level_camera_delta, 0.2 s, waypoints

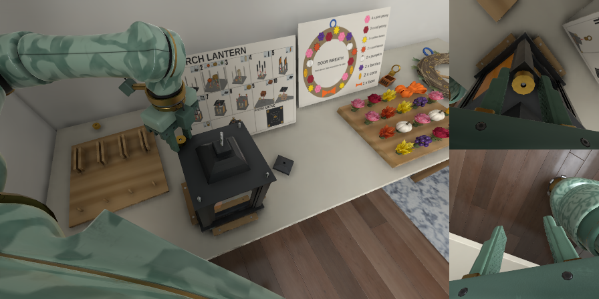R 428 372 -16, 0 100 1, -51 0 -86, 48. L -104 369 283, 0 100 -1, 53 0 85, 36. Base. Head 24 55. Camera 573, 0 82 57, 100 0 0

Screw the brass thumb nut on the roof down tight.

R500499500500500499500 L501500499499401501500 B500500500 E500499
